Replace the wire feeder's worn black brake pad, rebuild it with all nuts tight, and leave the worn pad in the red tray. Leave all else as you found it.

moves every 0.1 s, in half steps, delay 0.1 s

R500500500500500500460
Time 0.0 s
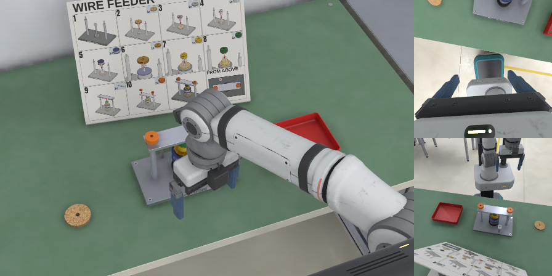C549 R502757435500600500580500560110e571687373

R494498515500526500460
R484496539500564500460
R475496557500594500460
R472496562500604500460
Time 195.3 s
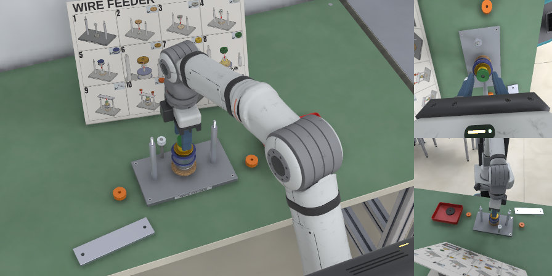C549 R489779491500600500534500406041e539697417

R457440444500494500500
R442464426500492500500
R437490417500494500500
R436510416499494502500
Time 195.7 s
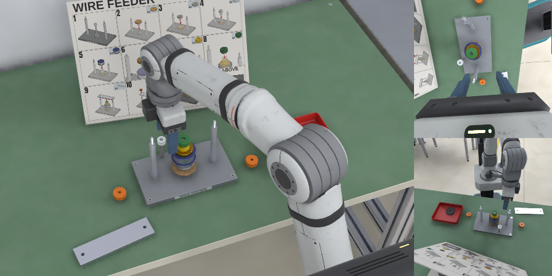C549 R480768478500600500538500407059e540694410

R437524417499494502500
R438536420497494501500
R442544422498494499500
R444554427500492500500
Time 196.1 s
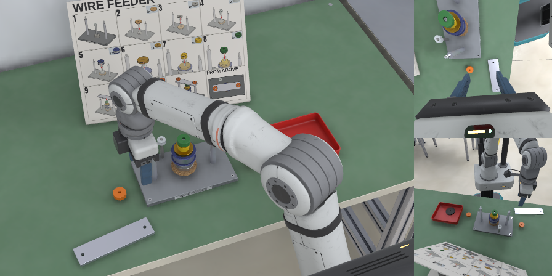C549 R469773463500600500541500409059e537693404

R446560431499492502500
R450570435499494502500
R456578443500494500500
R468578458500494500500
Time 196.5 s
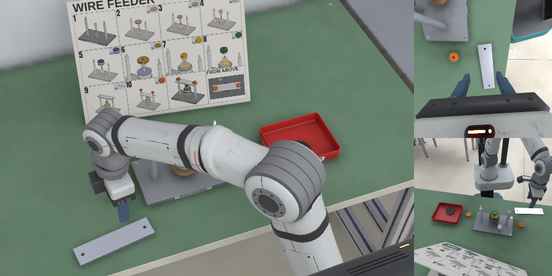C549 R457787447500600500546500411059e531695401

R482570475499496502500
R492542489499498502500
R497514496
hold
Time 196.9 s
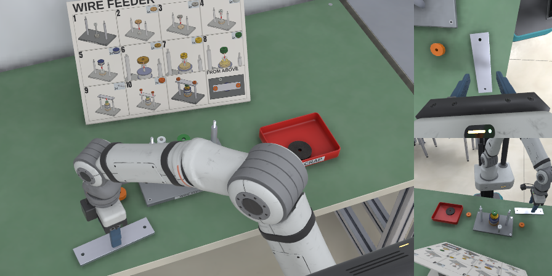C549 R453799442500600500548500412059e525697402

hold
hold
R500526500
R499552502500498500500
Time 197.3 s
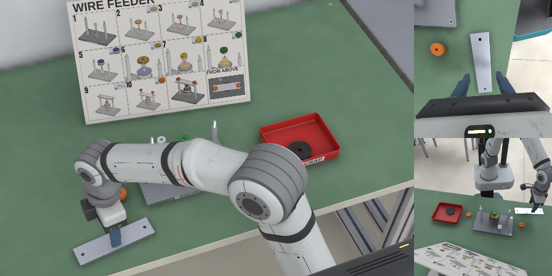C549 R453799442500600500548500412059e525697402

R499556502
R500540500
R501520498
hold
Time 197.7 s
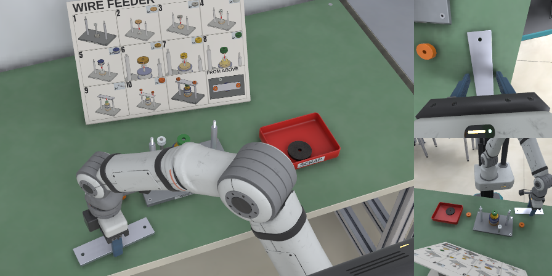C549 R453809442500600500549500413059e521700404

hold
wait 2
R500498500500500500460
R500498500500500500460
R500500500500500500460
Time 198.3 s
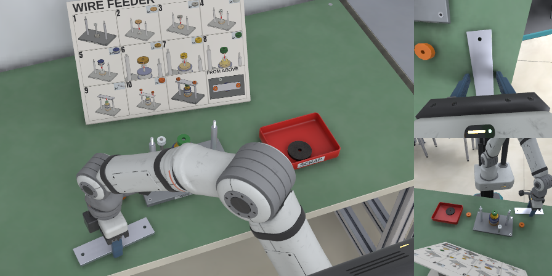C549 R453809442500600500549500413055e521700404

R500500500500500500460
R500500500500500500460
R500500500500500500490
R500500500500500500490
R500500500500500500490
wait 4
R504472505500502500500
